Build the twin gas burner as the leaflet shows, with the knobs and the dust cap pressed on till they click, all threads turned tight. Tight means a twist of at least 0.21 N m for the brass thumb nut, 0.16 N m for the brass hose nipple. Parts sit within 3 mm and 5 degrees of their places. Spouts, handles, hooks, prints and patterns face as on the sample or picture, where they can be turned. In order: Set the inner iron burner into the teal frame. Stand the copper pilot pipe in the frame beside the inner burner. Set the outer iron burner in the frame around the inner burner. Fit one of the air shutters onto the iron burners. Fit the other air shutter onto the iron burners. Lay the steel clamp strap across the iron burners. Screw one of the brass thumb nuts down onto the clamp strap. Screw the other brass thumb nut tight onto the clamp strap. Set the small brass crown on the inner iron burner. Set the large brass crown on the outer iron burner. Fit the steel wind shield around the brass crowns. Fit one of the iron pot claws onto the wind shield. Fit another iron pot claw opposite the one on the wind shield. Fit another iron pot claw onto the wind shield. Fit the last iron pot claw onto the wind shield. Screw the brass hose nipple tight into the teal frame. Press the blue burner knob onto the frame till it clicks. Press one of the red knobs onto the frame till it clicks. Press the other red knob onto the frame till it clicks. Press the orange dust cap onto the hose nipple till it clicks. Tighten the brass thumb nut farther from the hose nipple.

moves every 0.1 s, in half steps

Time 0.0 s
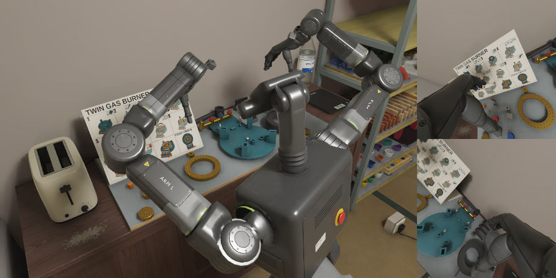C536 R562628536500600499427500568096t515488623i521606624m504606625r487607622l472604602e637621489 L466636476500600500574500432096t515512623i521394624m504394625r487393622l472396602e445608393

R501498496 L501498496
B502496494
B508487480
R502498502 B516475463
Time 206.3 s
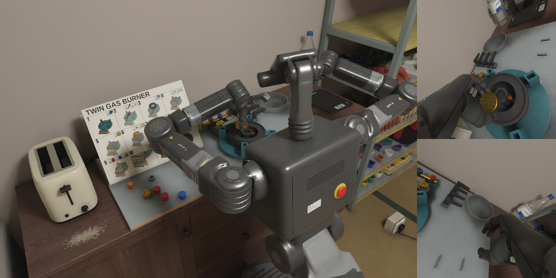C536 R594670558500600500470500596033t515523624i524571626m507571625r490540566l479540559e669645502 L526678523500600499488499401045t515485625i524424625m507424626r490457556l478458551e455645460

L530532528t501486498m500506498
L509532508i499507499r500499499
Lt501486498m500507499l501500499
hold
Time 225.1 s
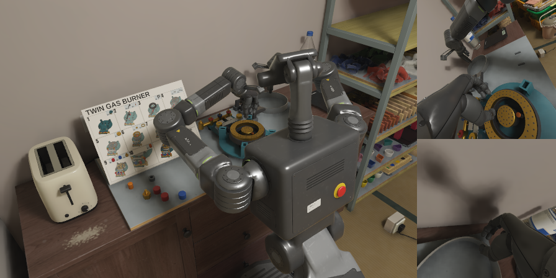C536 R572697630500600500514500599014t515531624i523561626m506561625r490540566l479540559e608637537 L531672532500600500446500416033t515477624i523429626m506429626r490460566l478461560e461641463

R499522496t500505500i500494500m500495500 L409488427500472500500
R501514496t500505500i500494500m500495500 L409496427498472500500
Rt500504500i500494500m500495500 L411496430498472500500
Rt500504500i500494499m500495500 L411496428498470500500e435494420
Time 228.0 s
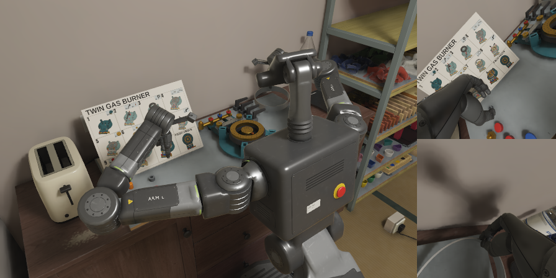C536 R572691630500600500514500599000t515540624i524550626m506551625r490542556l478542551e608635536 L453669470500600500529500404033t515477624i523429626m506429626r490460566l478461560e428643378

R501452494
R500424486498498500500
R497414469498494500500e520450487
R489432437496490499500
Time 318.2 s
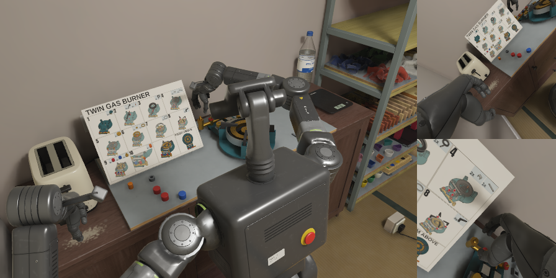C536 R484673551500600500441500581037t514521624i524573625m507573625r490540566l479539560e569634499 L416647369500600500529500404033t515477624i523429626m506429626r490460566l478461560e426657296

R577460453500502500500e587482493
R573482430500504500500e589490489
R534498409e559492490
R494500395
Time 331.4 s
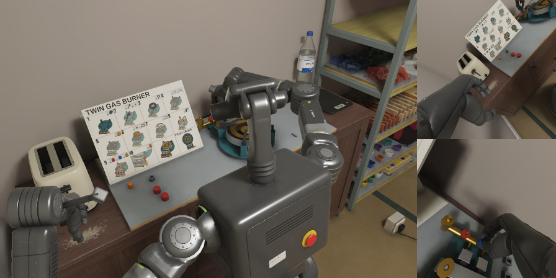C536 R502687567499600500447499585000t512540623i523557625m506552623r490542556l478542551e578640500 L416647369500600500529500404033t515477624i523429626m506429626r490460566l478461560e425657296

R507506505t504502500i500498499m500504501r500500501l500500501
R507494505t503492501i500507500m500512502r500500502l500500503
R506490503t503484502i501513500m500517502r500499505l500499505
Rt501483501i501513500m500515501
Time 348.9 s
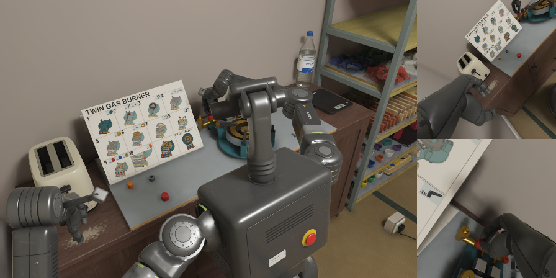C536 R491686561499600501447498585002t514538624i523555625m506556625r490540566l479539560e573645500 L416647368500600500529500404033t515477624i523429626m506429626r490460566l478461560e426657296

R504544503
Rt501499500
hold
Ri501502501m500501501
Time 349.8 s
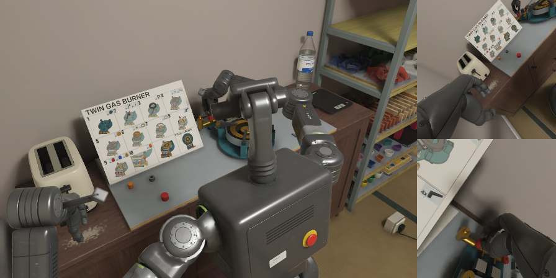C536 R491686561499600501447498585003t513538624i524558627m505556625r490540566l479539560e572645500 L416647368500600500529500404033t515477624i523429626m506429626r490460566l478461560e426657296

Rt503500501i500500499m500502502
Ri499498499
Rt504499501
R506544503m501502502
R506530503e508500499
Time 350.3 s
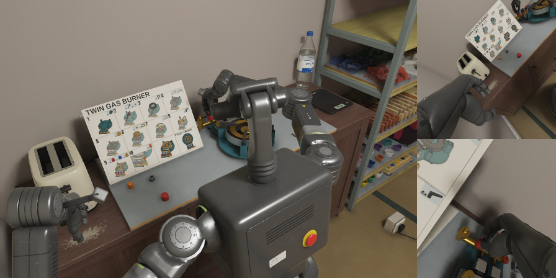C536 R491686561499600501447499585002t514539625i524556626m506556625r490540566l479539560e572645500 L416647369500600500529500404033t515477624i523429626m506429626r490460566l478461560e426656296

R506516503t505494500i500504499m501507501
R506502501t504487500i500510500m501515502
R504494501t504479500i501514500m501522501
Rt500486499i500511500m500522501
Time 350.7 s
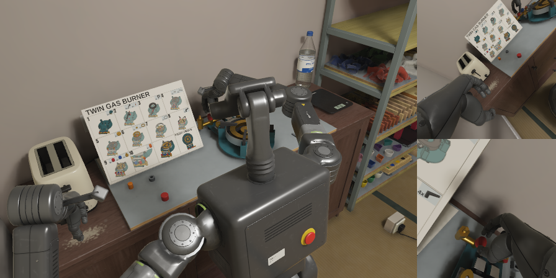C536 R491686561500600500447500585032t518523625i524568625m507573626r490540566l479539560e572643501 L416647369500600500529500404033t515477624i523429626m506429626r490460566l478461560e425657296

Rt497496500i500505500m500507500
R502498498m499497499
Rm500494499
Rm500495500
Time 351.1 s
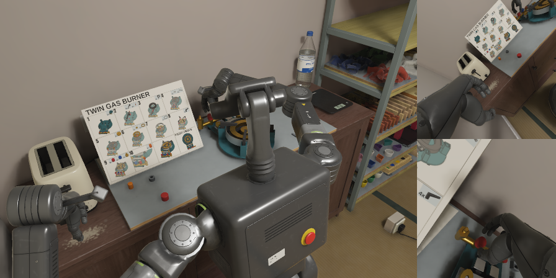C536 R491685561500600500447500585034t515522625i524571626m506573625r490540566l479539560e572643501 L416647369500600500529500404033t515477624i523429626m506429626r490460566l478461560e426657296

R502504500
R502512500m500499500
R502520500
R502522500
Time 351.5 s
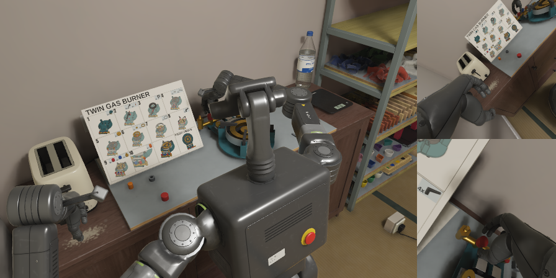C536 R491688561500600500447500585033t515522625i524571626m507571625r490540566l479539560e572644501 L416647369500600500529500404033t515477624i523429626m506429626r490460566l478461560e426657296

R502516500
R502508498
R502502498
hold
R502500500
hold
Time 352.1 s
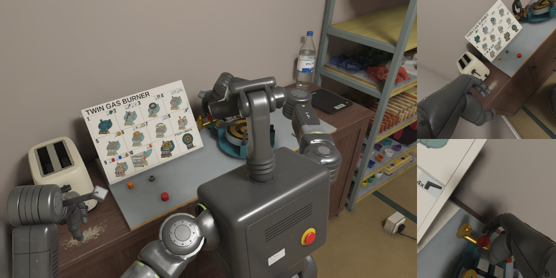C536 R492690561500600500447500585033t515522625i524571626m507571625r490540566l479539560e573645501 L416647369500600500529500404033t515477624i523429626m506429626r490460566l478461560e426657296

hold
R502500500
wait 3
R502500500500502500500t500506500i500494500m500495500
hold
Rt500506500i500494500m500495500
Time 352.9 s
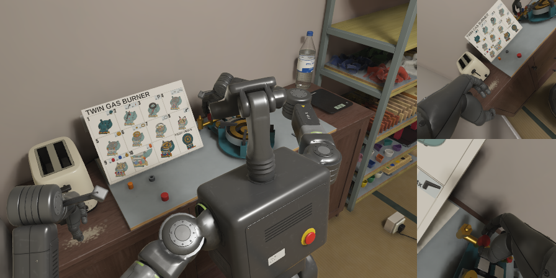C536 R492690561500600500448500585024t515527625i524566626m507567625r490540566l479539560e572645501 L416647369500600500529500404033t515477624i523429626m506429626r490460566l478461560e426657296

Rt500503499i500499499m500499499
Rt500506498i499497499m500498499r500500498l500500498
Rr500500497
R502496498r500500497l501500497
R502492498r500500497
R502490500m500497499r500500497l501501498
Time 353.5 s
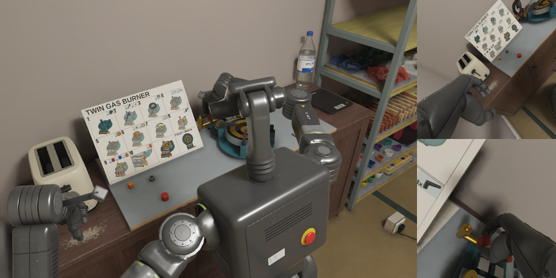C536 R492690561500600500448500585023t515528624i523566625m507567625r490540563l479539557e573645501 L416647369500600500529500404033t515477624i523429626m506429626r490460566l478461560e426657296

R502488500l500500498
R502488498
R502488498500498502500i500497499r500501498l500501498
hold
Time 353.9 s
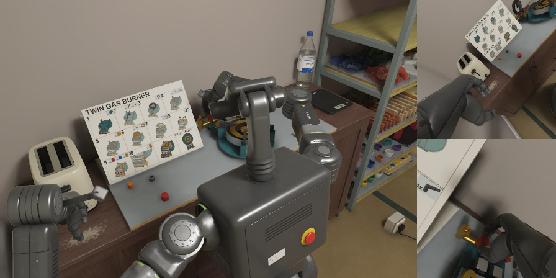C536 R492689561500600500447500585022t515529624i523565625m507566625r490540560l479540555e573645501 L416647369500600500529500404033t515477624i523429626m506429626r490460566l478461560e426657296

hold
hold
R502496498500502500500t500502500i500499500m500499500
Rt500499500i499500500m500501500
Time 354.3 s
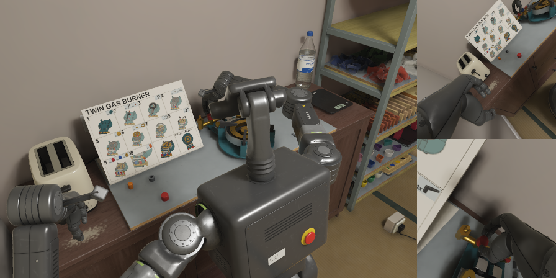C536 R492688561500600499448500585022t515528624i524565625m507566625r490541559l479541554e573645501 L416647369500600500529500404033t515477624i523429626m506429626r490460566l478461560e426657296

Ri500501500
R502496498t500498500i500502500m500502500
R502486500t500498500i500502500m500502500
R502472500t500497500i500504500m500503500r500500501
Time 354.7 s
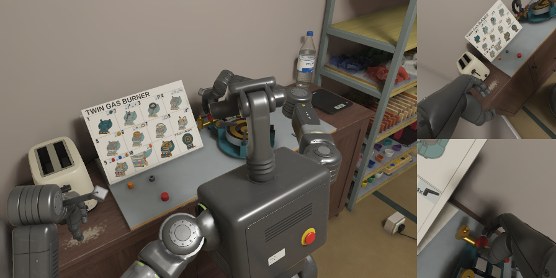C536 R492687561500600499448500585026t515526624i523567625m507568625r490541559l479541554e573644501 L416647369500600500529500404033t515477624i523429626m506429626r490460566l478461560e426657296

R502464500t500497500r500500502l500499502
R500466498502498500500m500502500r500500504l500498503
R502480498t500498500i500501500l500498503
R502492498r499500503l501499503
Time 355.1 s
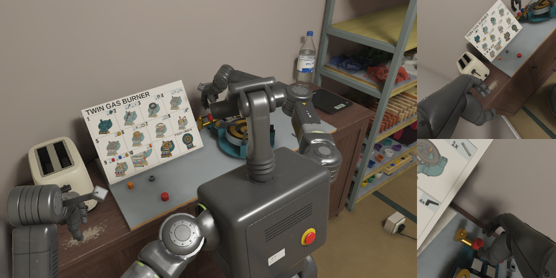C536 R492681561500600500447500585032t515523624i524570625m507571625r490541563l478539557e572642500 L416647369500600500529500404033t515477624i523429626m506429626r490460566l478461560e426657296

hold
Rr500500502
Rl500500501
R502488498t500497500i500503500m500503500
R502470498r500499501
R501452480e504472499
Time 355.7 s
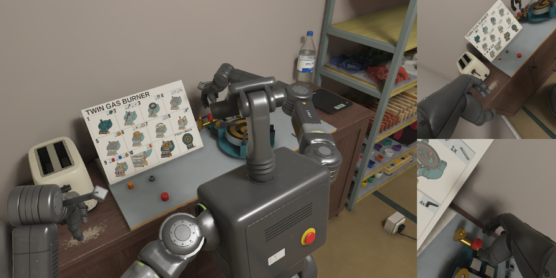C536 R492679561500600500447500585037t514521624i524573625m507573625r490541566l479539559e572641500 L416647369500600500529500404033t515477624i523429626m506429626r490460566l478461560e426657296

R500442451e521468496
R502452421e536472494
R503476403
R503494393
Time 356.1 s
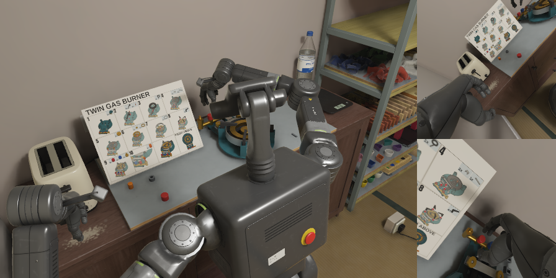C536 R491670547499600501447499585038t514520624i524573625m507574625r490540566l479539559e578636499 L416647369500600500529500404033t515477624i523429626m506429626r490460566l478461560e426657296

R499500390
R493498389
R487500390e498484498
R478500393
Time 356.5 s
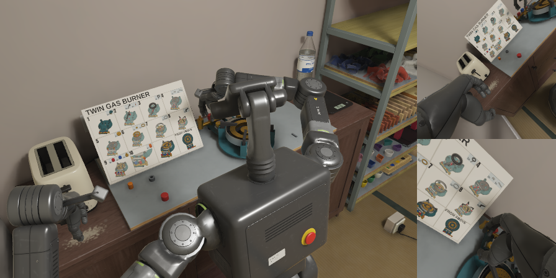C536 R490670524499600501447499585038t514520624i524573625m507574625r490540566l479539559e582634499 L416647369500600500529500404033t515477624i523429626m506429626r490460566l478461560e426657296

R468500395
R459498399
R454498403
R449500406498500500500
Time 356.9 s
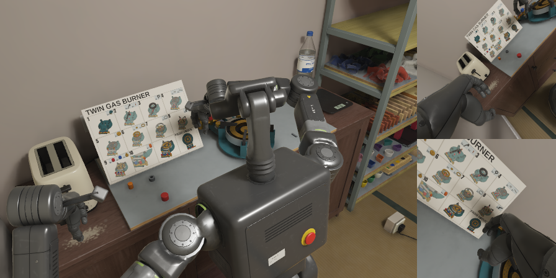C536 R482670503499600501447499585038t514520624i524573625m507574625r490540566l479539559e573631499 L416647369500600500529500404033t515477624i523429626m506429626r490460566l478461560e426657296

R446500405e418476492
R443498407
R445498409
R445500407
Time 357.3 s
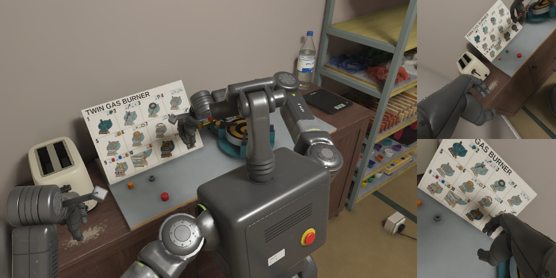C536 R470670483500600500447499585038t514520624i524573625m507574625r490540566l479539559e556627497 L416647369500600500529500404033t515477624i523429626m506429626r490460566l478461560e426657296

R445498409
R445500409e407484463
R443504407e408484457
R446518411
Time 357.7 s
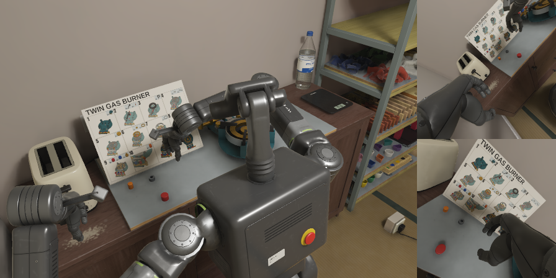C536 R458671464500600500447500585038t514520624i524573625m507574625r490540566l479539559e537624489 L416647369500600500529500404033t515477624i523429626m506429626r490460566l478461560e426657296

R451538418
R462562437
R475582457
R488584476
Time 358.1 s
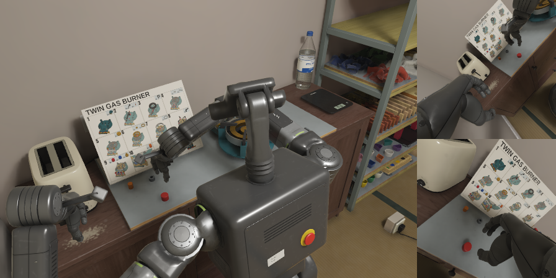C536 R450683450500600500447500585038t514520624i524573625m507574625r490540566l479539559e522630482 L416647369500600500529500404033t515477624i523429626m506429626r490460566l478461560e425657296

R495566491e481534493
R500540498e492516497
R502516500
hold
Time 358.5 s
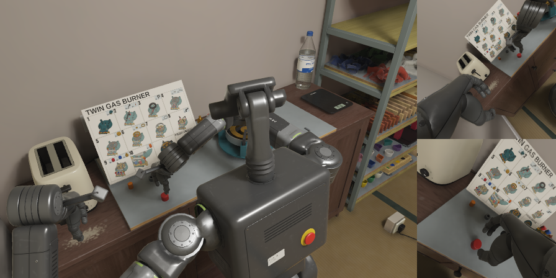C536 R449693449500600500447500585038t514520624i524573625m507574625r490540566l479539559e520635482 L416647369500600500529500404033t515477624i523429626m506429626r490460566l478461560e426657296

hold
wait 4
R502496502
hold
hold
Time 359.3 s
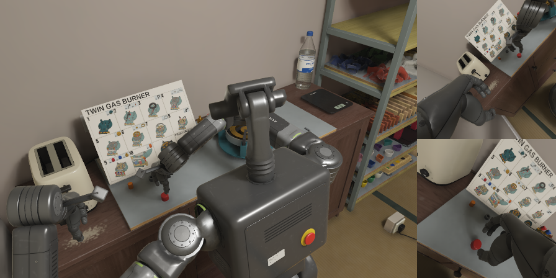C536 R449692449500600500447500585038t514520624i524573625m507574625r490540566l479539559e520635482 L416647369500600500529500404033t515477624i523429626m506429626r490460566l478461560e426657296

hold
R502512500e496524501
R502526500498500500500e495544503
R504534501e496542501
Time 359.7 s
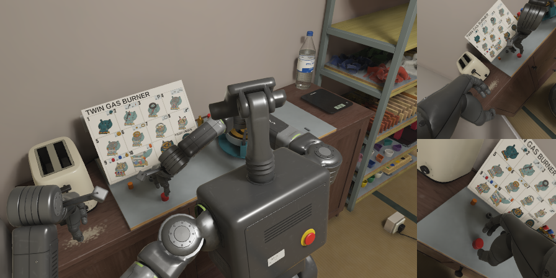C536 R449696449500600499447500585038t514520624i524573625m507574625r490540566l479539559e520639482 L416647369500600500529500404033t515477624i523429626m506429626r490460566l478461560e425657296

R502534500t501503500i500497500m500498500e496528499
R502532500t501505500i500492500m500492500e496528499
R502528500i500495500m500490500e496530499
R502514500t500504500i500495500m500495500e496520497
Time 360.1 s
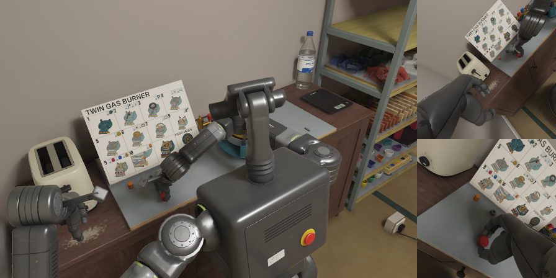C536 R449702449500600499447501585026t515525624i524567625m507565625r490540566l479539559e520645483 L416647369500600500529500404033t515477624i523429626m506429626r490460566l478461560e425657296

R502504500t500503500i500496500m500497500
Rt500503500
Rt500501500
Rt500505499i500498499m499498499r500500499
R502496500t501511497i499495498m499495498r500500497l500501498
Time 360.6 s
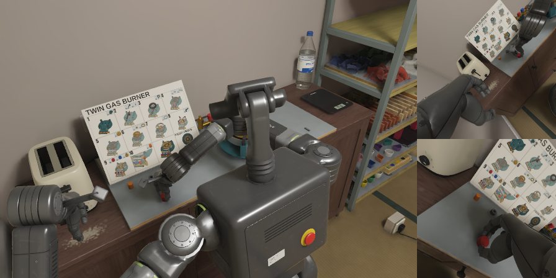C536 R449703449500600500447500585023t515526624i524564625m507564625r490540566l479539559e520646483 L416647369500600500529500404033t515477624i523429626m506429626r490460566l478461560e426657296

R502484500t501515496i499493498m499493497l501500497
R502470500r500500497l501501497
R502462502i499492498m500493497r500500497l501501497
R502464502r500500497
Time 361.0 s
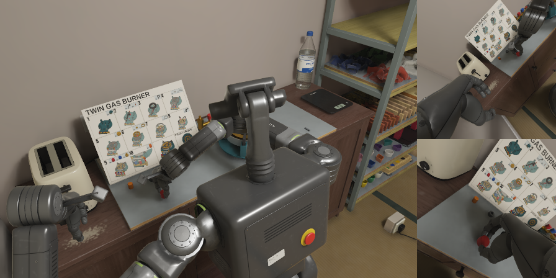C536 R449698449500600500447500585020t515528624i524563625m506563625r490540562l479540555e520644483 L416647369500600500529500404033t515477624i523429626m506429626r490460566l478461560e426657296

R502478500t501514496m500493498r500500497l500500498
R502490500i499493498r500500497l500500498
hold
Rr500501498l500501498
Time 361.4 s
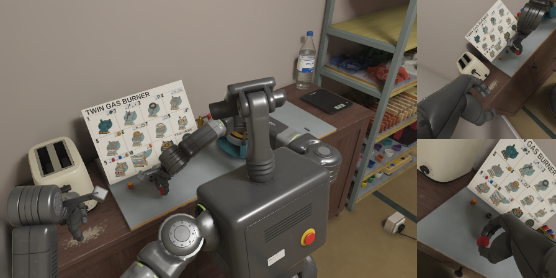C536 R449695449500600500447500585020t515528624i524563625m506563625r490540558l479540553e520643483 L416647369500600500529500404033t515477624i523429626m506429626r490460566l478461560e426657296

hold
R502488500
R502468502t500514496r499501499l500501499
R507440509e508448499
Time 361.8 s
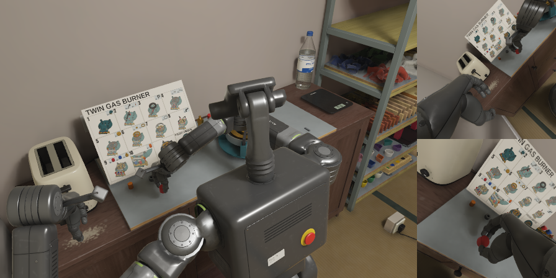C536 R449691449500600499447501585020t515528624i524563625m506563625r490541557l478541551e520641483 L416647369500600500529500404033t515477624i523429626m506429626r490460566l478461560e426657296

R513414520e522422504
R523408541r500502499e542428515
R535424565
R546448587
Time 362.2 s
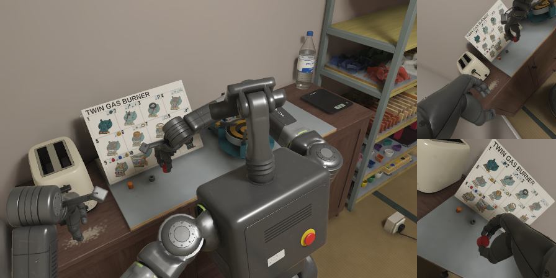C536 R455674459500600499447500585020t515528624i524563625m506564625r490543556l478542551e529629486 L416647369500600500529500404033t515477624i523429626m506429626r490460566l478461560e426657296

R552474598
R553488603
R553496603e588508534
R553500603e585510527
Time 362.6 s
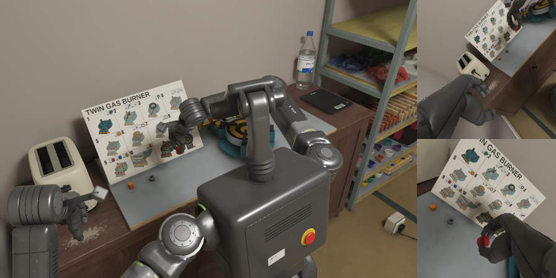C536 R465672480500600499447501585020t515528624i524563625m506564625r490543556l478542551e547630495 L416647369500600500529500404033t515477624i523429626m506429626r490460566l478461560e426657296

R553500603e585524525
R553500603502500500500
R555498603
R555498603
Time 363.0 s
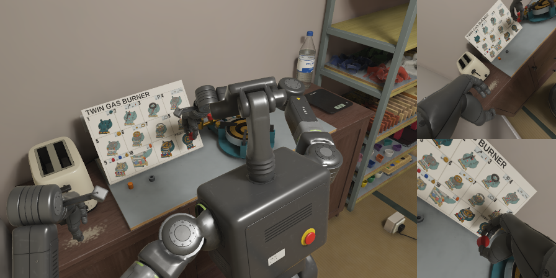C536 R476673502500600500447500585020t515528624i524563625m506564625r490543556l478542551e564634499 L416647369500600500529500404033t515477624i523429626m506429626r490460566l478461560e426657296

R553498603
R553498603
R553500601e551510499
R555498603e549504496
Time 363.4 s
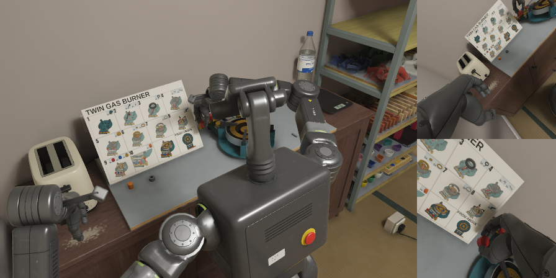C536 R486673523500600500447500585020t515528624i524563625m506564625r490543556l478542551e577637500 L416647369500600500529500404033t515477624i523429626m506429626r490460566l478461560e426657296

R555498603
R553498603
R555500603
R553500601
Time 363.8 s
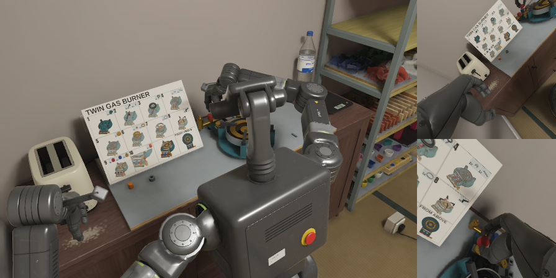C536 R497673544500600499447500585020t515528624i524563625m506564625r490543556l478542551e584639499 L416647369500600500529500404033t515477624i523429626m506429626r490460566l478461560e426657296

R555498603
R553498603e496500501
R553500603e489498502
R551514594e481504505
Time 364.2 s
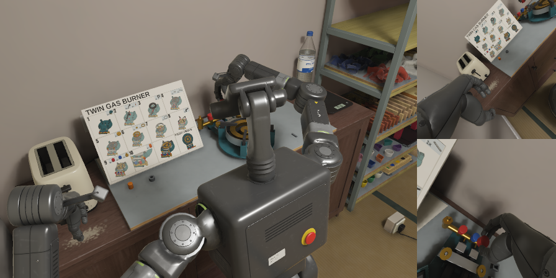C536 R508673566500600499447501585020t515528624i524563625m506564625r490543556l478542551e583640499 L416647369500600500529500404033t515477624i523429626m506429626r490460566l478461560e426657296

R544538583
R532554560
R517558529
R507540509
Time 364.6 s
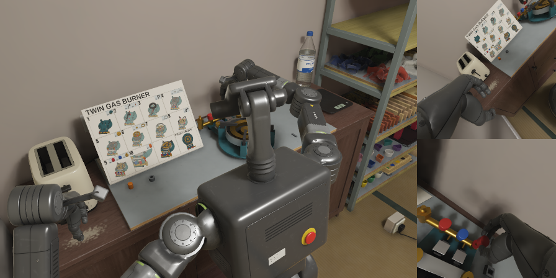C536 R513684576500600499447500585020t515528624i524563625m506564625r490543556l478542551e580644500 L416647369500600500529500404033t515477624i523429626m506429626r490460566l478461560e426657296

R502518500
hold
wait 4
R500498498
hold
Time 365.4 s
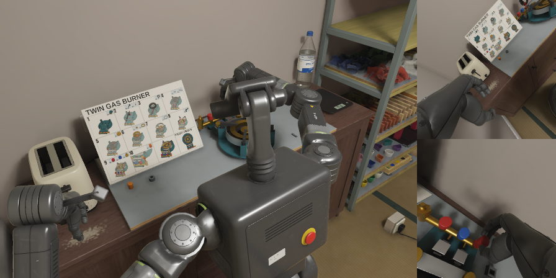C536 R513685576500600500447500585020t515528624i524563625m506564625r490543556l478542551e580646500 L416647369500600500529500404033t515477624i523429626m506429626r490460566l478461560e426657296

Rt502514497m500492497
hold
hold
hold
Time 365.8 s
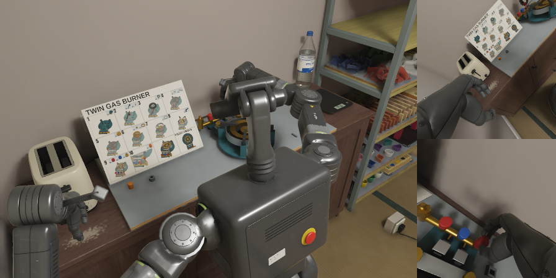C536 R513685576500600500447500585020t516528624i524563625m506563625r490543556l478542551e580646500 L416647369500600500529500404033t515477624i523429626m506429626r490460566l478461560e426657296

R500508498
R500516498
R502522498
R502520500
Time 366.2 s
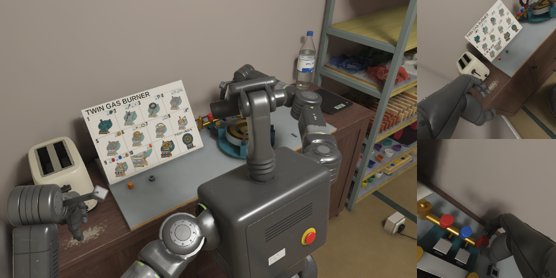C536 R513689576500600500447500585020t516528624i524563625m506563625r490543556l478542551e581647500 L416647369500600500529500404033t515477624i523429626m506429626r490460566l478461560e426657296

R502512500
hold
hold
hold
R502502498500502500500t500507498i499496499m500496498
